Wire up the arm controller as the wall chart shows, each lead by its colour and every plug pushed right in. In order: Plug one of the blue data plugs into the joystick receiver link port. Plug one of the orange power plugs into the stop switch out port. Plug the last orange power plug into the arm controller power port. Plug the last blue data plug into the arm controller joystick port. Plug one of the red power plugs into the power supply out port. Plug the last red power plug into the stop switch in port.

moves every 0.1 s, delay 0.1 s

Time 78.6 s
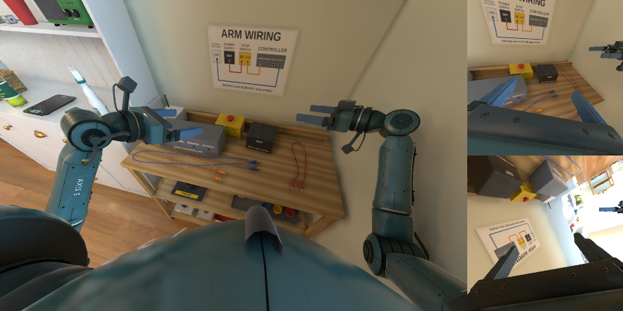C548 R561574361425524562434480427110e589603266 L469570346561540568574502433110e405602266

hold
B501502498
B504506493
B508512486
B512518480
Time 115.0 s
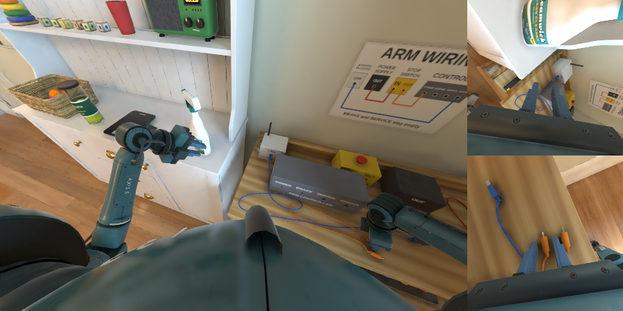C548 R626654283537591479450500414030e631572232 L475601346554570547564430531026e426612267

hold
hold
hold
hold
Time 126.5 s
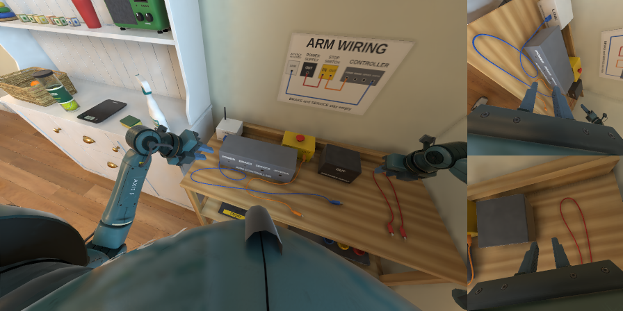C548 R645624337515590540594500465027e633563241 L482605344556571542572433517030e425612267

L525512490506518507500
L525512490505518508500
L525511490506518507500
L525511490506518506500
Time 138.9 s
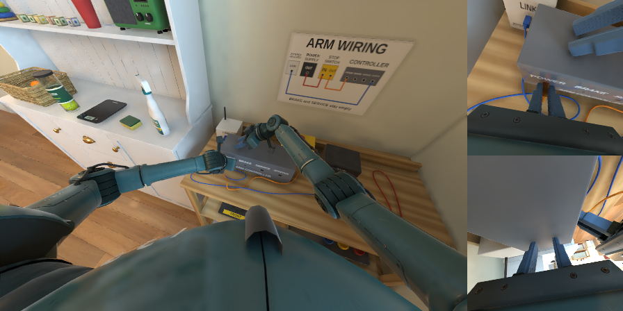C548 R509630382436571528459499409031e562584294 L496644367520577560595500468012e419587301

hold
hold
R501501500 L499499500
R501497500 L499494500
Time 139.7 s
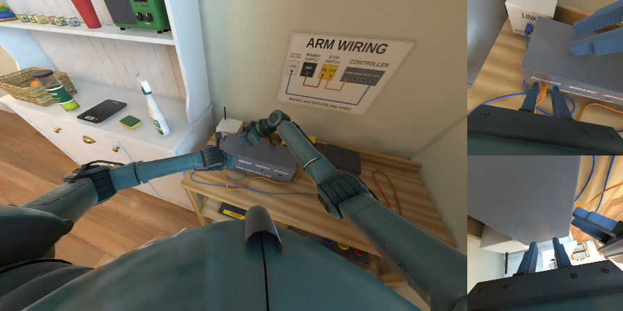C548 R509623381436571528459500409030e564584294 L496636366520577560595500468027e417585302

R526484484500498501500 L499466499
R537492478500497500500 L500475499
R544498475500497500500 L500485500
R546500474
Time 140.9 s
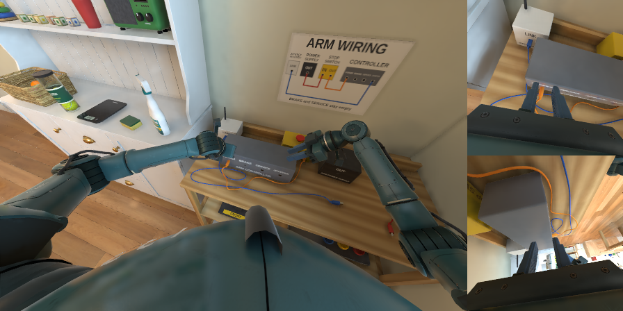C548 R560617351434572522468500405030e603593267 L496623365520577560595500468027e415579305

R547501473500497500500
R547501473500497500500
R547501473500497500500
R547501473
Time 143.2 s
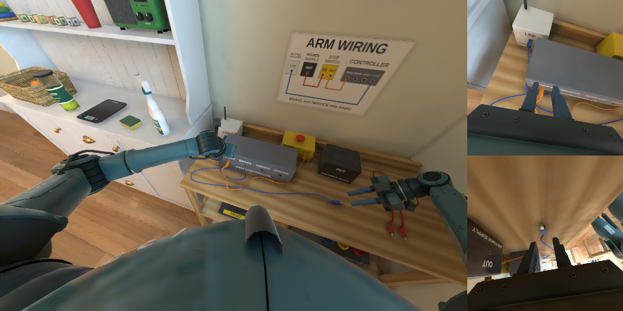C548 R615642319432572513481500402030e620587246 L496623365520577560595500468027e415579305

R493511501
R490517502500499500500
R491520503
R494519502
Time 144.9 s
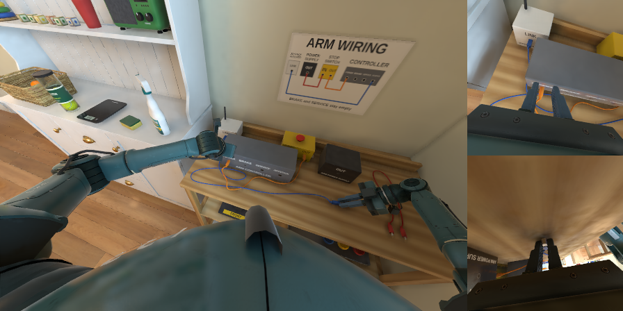C548 R611653320432572513481500402011e615591250 L496623365520577560595500468027e415579305

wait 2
R500495500 L503499498499502500507
R499487500 L507497496497505499500
R496478500502500500500 L513494493495509497500
R490471501504500500500 L516492491492511496500
R477468503508498500500 L519491489491513495500
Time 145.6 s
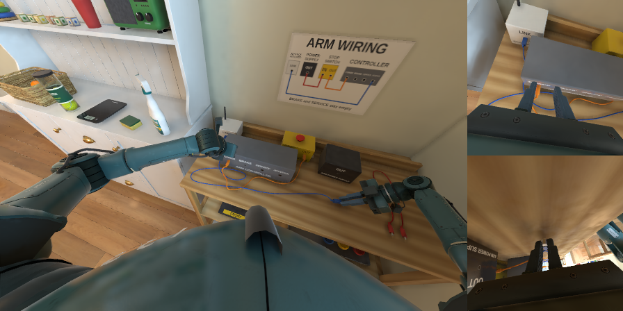C548 R611648320432572514481501402011e617590247 L498621364525579556592497462034e415578305

R466469506513497500500e505500475 L521490488490515495500
R459470506515497500500 L521490487490515495500
R457469506516497500500 L522489487490515495500
R456469506516497500500 L521490487490515495500
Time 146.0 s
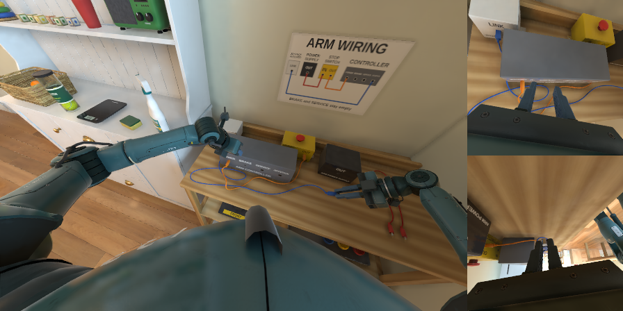C548 R598636322432570523485517403011e619590237 L507618359540583538582485445034e416575308

R456469507516497500500 L521489487490515494500
R457470507516497500500 L520489487491515494500
R457470507516497499500 L520489487491515494500
R458470506516497498500 L520489486491515493500
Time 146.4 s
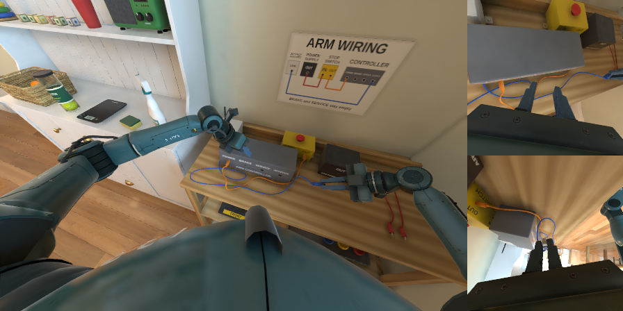C548 R580623325432564535489539408011e617593231 L515613353553583516567470432034e420573311

R457469506516498498500 L521488487491514493500
R459470506515498498500 L521488487491514492500
R462472506515498497500 L520487487492514491500
R467476505513498498500 L520488486492514490500
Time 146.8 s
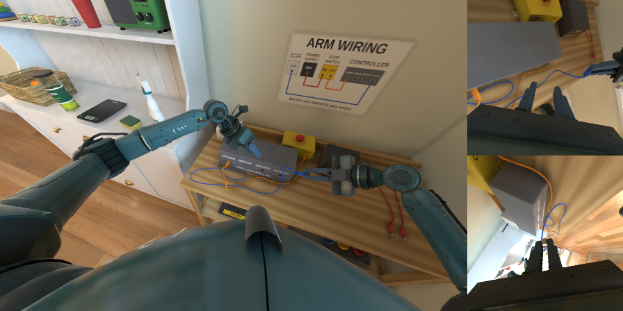C548 R562611328433558546494558419011e614596231 L524608348562578493548455424034e427573313

R474481503510499499500 L520487486492514490500
R483487502506499499500 L520487486492514491500
R490492501504500499500 L519488487492514491500
R495497501 L518488488493514491500
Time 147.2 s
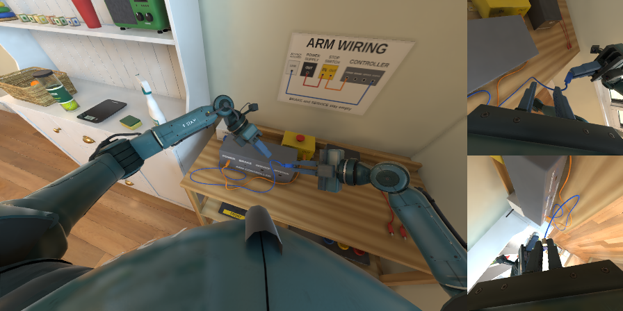C548 R551603329433552553498570428011e612598233 L532603342568567471525441423034e435575314

L517488488493513491500
L514490490494510493500
L511492492495508495500
L507494495497506496500
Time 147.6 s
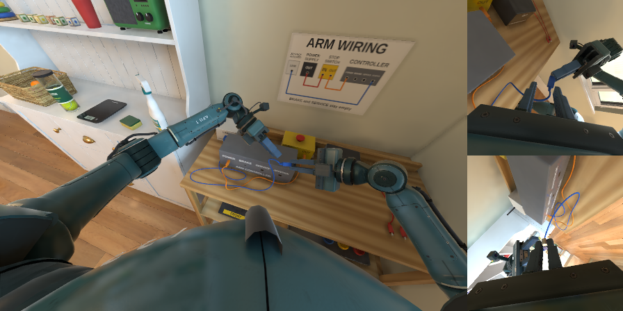C548 R550602330434552554498571430011e611599234 L539598337569554452503432427034e445576315

L505496497498504498500
hold
L501500499
hold
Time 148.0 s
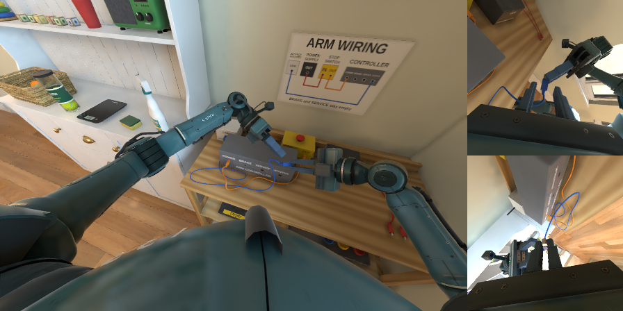C548 R550602330434552554498571429011e611599234 L542596336567550446496429429034e449575315

hold
hold
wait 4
L502503496500500499500
L504507492
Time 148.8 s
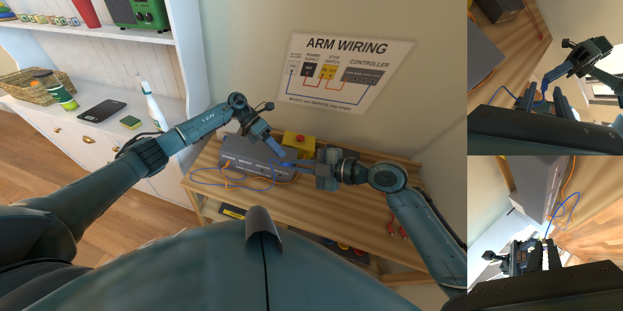C548 R550602330434552554498571429011e611599234 L542596335567550446496429429034e449575315

L506510490500500499500
L507509490
L507509490
L506508492
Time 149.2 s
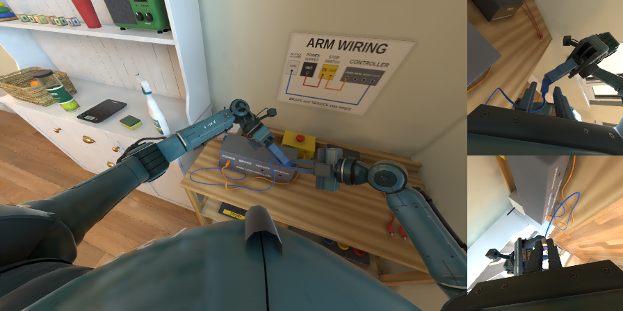C548 R550602330434552554498571429011e611599234 L544600331568550446495429429034e449578313

L504505494
L502503496
L501502498
hold
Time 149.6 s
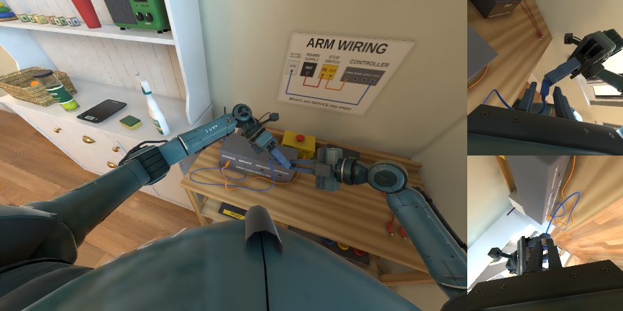C548 R550602330434552554498571429011e611599234 L546602329568550446495429429034e449580312

hold
L500500500500500500466
hold
hold
hold
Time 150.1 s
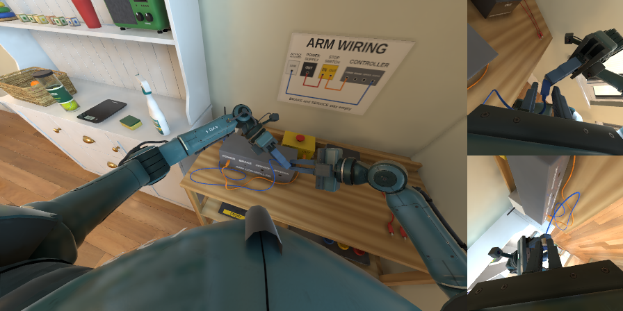C548 R550602330434552554498571429011e611599234 L546603329568550446495429429024e449580312

hold
hold
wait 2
R500500500500500500515
hold
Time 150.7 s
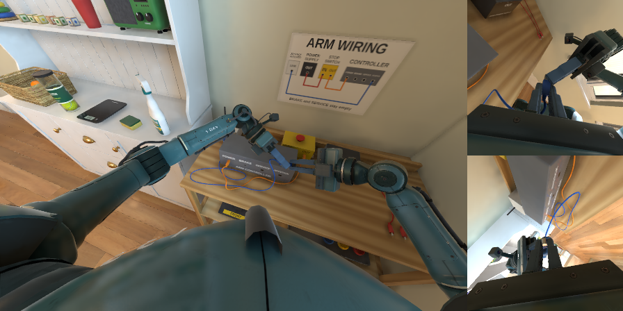C548 R550602330434552554498571429011e611599234 L546603329568550446495429429014e449580312

hold
hold
R502498498
R506495495
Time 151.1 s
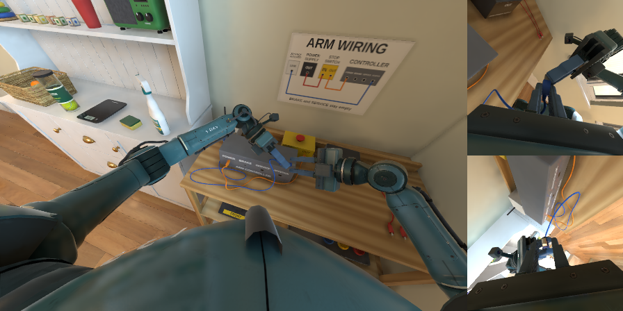C548 R550602330434552554498571429026e611599234 L546603329568550446495429429014e449580312

R514490489
R522484482
R527480479 L500501500501499500500
R527480480499501500500 L501504501502497501500
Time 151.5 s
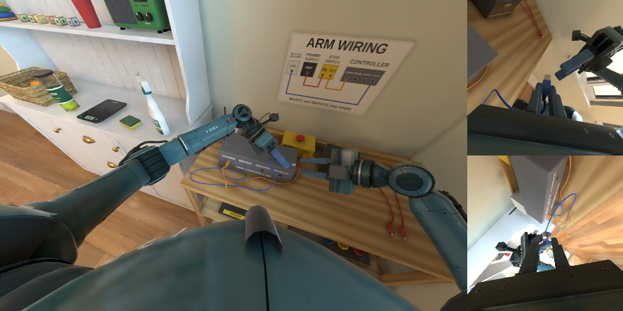C548 R557597324434552554498571429026e615595229 L546603329568550446495429429014e449580312

R523486488496503502504 L502509502504494504500
R515496499493505503500 L503514503506490506500
R508506512491508504500 L503518504508486508500
R500513523489511505500 L503519504509485508500
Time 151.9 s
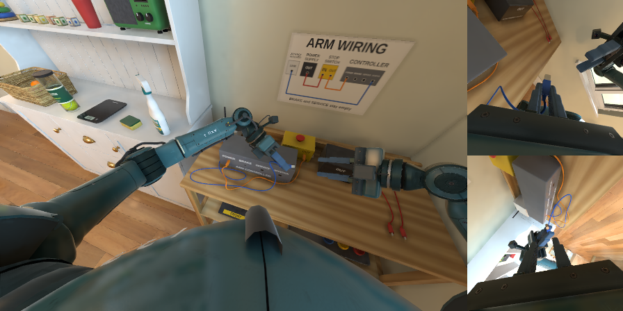C548 R565592321435554554492566425030e620589223 L547607330570557457508435425014e447580312

R496518529487512506500 L503518504509485508500
R494520531486513506500 L502518504509486508500
R494521531486513506500 L502518504508486507500
R494521531486514506500 L502518504509485508500
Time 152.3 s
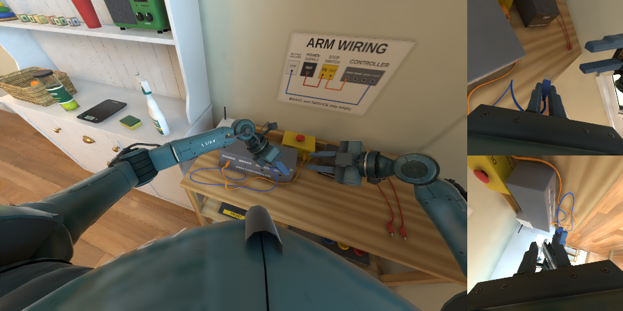C548 R564600332440559555473550417030e618592233 L548615331569570481531447421014e442581312

R495521531487514506500 L502518504509485508500
R495521531487514506500 L502517504509485507500
R494521530488514506500 L502517504509485506500
R494520530488515506500 L501517504509485506500
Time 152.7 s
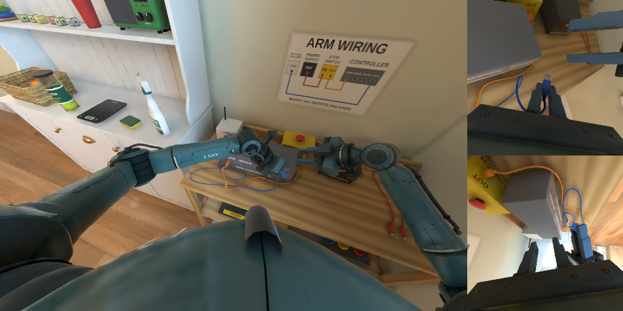C548 R562609345445564554453530417030e611597245 L549622333563577505553461425014e441581312

R494520530488515506500 L501517504510485506500
R495520530488515506500 L501516504510485505500
R495520529489514506500 L502516504510485504500
R496519525491513505500 L501516505510484504500
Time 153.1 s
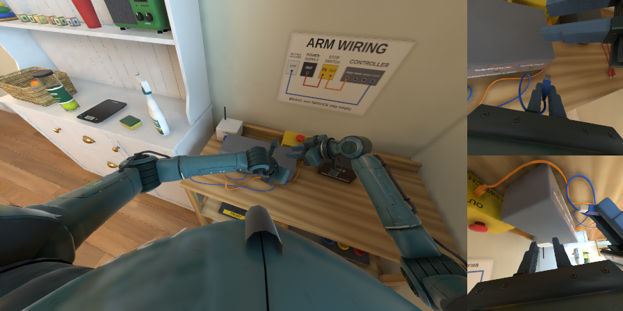C548 R559618358451569554434511426030e602600256 L549629335554579528571476434014e445584310

R497518520493511503500 L501516504511484505500
R498517514495508502500 L500515503511484505500e519503496
R498515509497504502500 L501515502510485504500e524483510
R499514504499502501500 L500515504510485504500e530467519
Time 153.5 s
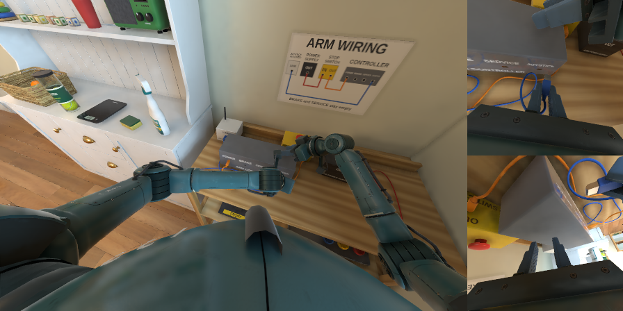C548 R558625366455572553424501435030e595601264 L550636336540576551585490449014e452589306

R500512501 L500516506509486504500e533468515
R501509500 L500518507507489503500e530482505
R501505500 L501517507504493502500e522493498
L501514506e512499497
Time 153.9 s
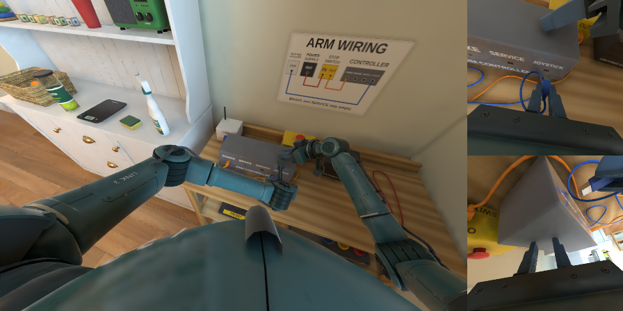C548 R558629366455572553423500436030e593602264 L550643339526571565593499464014e464578311

L501509505500499500500e506501498
hold
hold
L500500499
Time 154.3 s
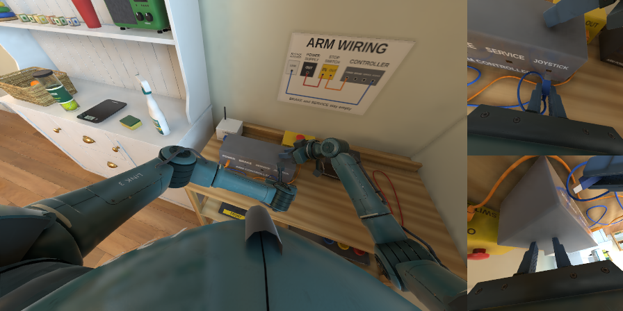C548 R558630366455572554423500436030e593602263 L550646340525571566594500465014e468578310

hold
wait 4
R499508500 L501501502
R499515500 L502501504e505494501
R499517500 L502501505e508490503
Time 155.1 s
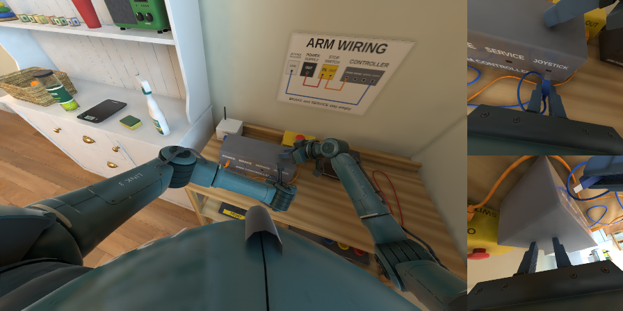C548 R558630367455571554423500436030e593602264 L551646341525571566594499465014e468578310

L502502508500499501500e507492502
R500517497 L503502508e505497500
R500517495 L504500508e504498500
R500517494 L503500508
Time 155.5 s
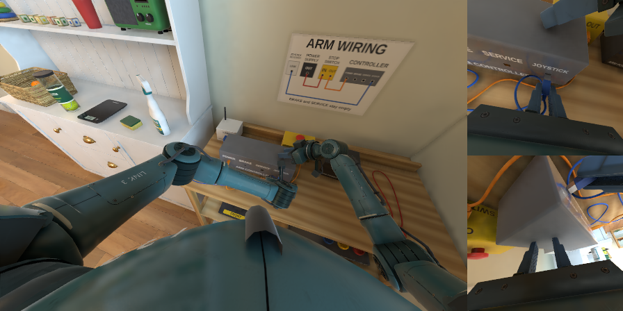C548 R558630367454569556423500436030e593602264 L552646343524571567594500466014e471575311

R500517495 L503501508
R500517495 L503502510
L504502510
R500517496 L503502510
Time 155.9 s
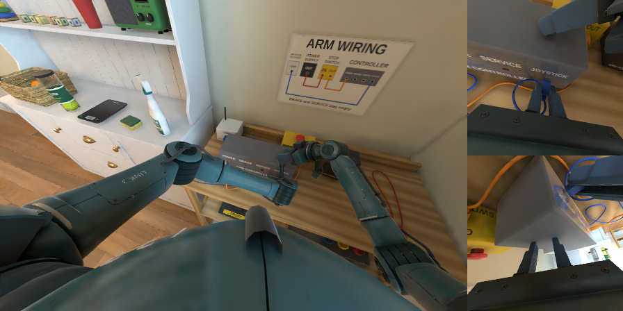C548 R557630366454569556423500436030e593603263 L553646346524571567594500466014e472575311

L504502511
R501517498
hold
hold
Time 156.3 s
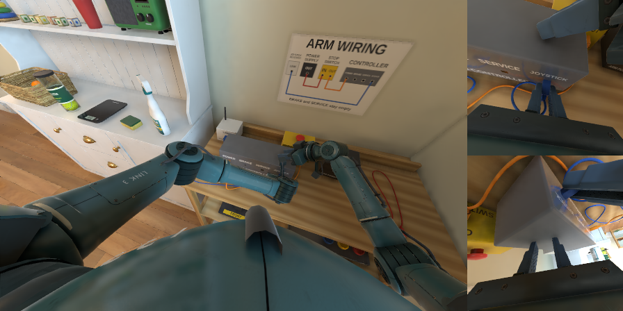C548 R557630366454569556423500436030e593603263 L553646347523571567594500466014e473575311

R502512501 L501501502
R503507503 L500500499
R502506503
hold
L500500499
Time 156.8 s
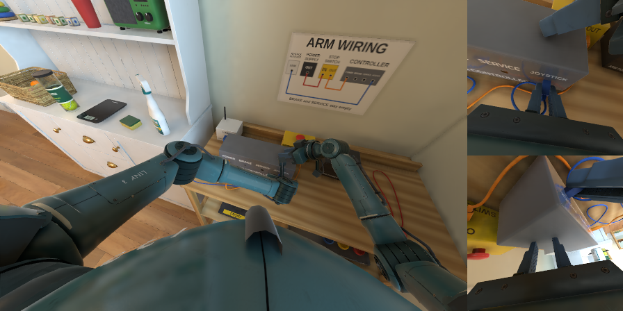C548 R558630366454570554423500436030e593602263 L553646346524571567594500466014e472574310

hold
L500500499500500500513
hold
hold
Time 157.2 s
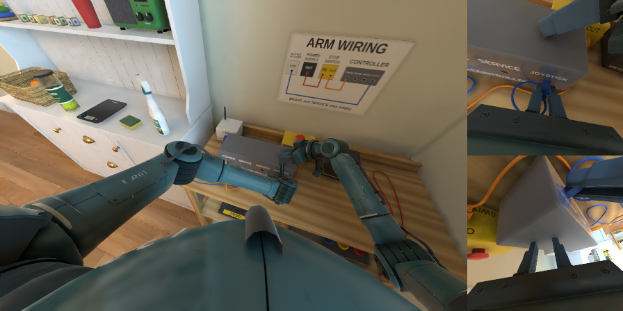C548 R558630366455571554423500436030e593602263 L553646346524571567594500466015e472575311

hold
hold
R500502499 L500496500
R500498499 L499490499
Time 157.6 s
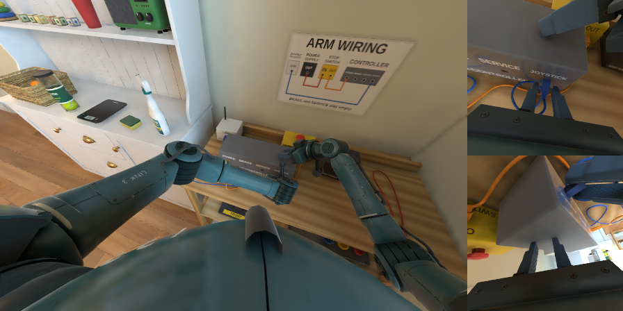C548 R558630366455571554423500436030e593602263 L553646346524571567594500466027e472575311

R500488500 L499481498
R500478501 L499473497
R500474500501500501500 L499464498
R499476500 L499462498
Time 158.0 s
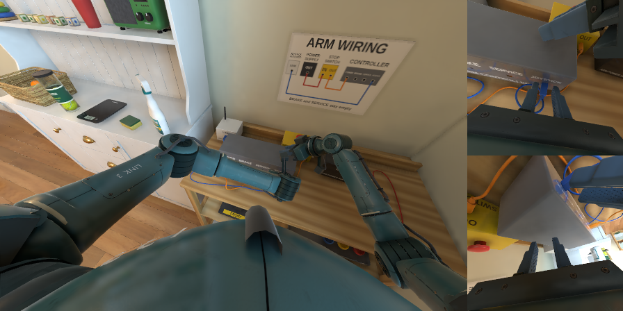C548 R558624366455571554423500436030e594601264 L552636345524571567594500466027e470571313

R499483500 L499470499e497482508
R499489501 L500480499
R500495500 L500490500
hold
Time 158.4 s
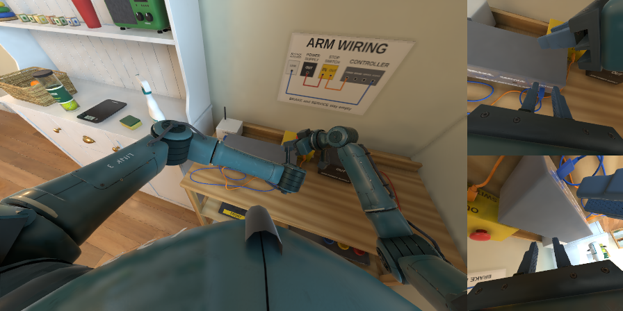C548 R557618366455571554423500436030e595600266 L552625344524571567594500466027e468564316

L500500500
R500501500
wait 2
B501499499
B502494494
B503488488
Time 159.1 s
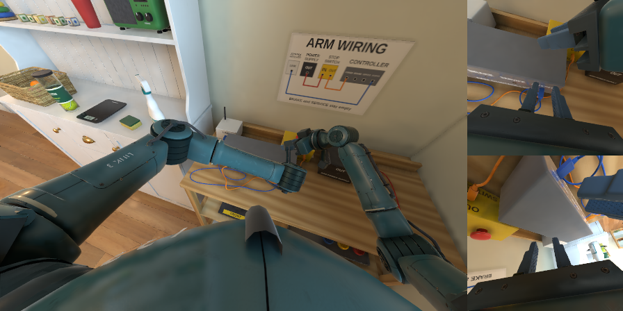C548 R557617366454571554423500436030e595600266 L552624344524571567594500466027e468563316

B504481482
B506475476
B507470472
B508466468
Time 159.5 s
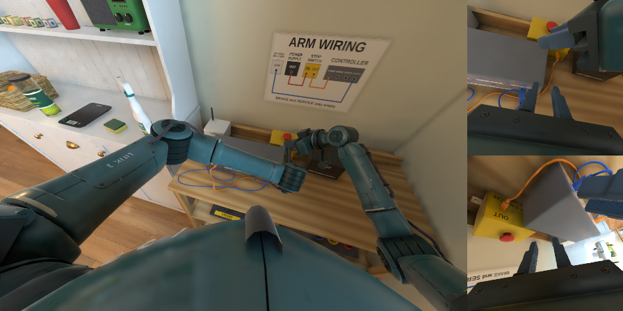C548 R557617366455571554423500436030e593600267 L552624344524571567594500466027e466563316

B508464466
B508463465
B508464466
B507466467
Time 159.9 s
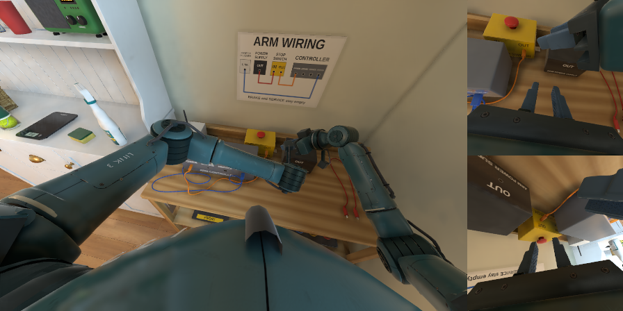C548 R557617366454571554423500436030e592600267 L552625344524571567594500466027e465563316

B507469469
B506473473
B505477478
B504483484
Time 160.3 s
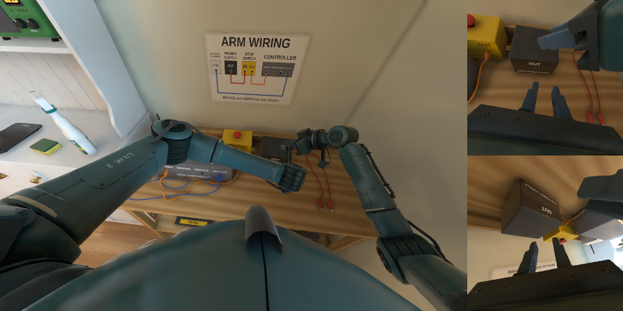C548 R557617366454571554423500436030e593600266 L552625344524571567594500466027e466563316

B503490491
hold
hold
hold
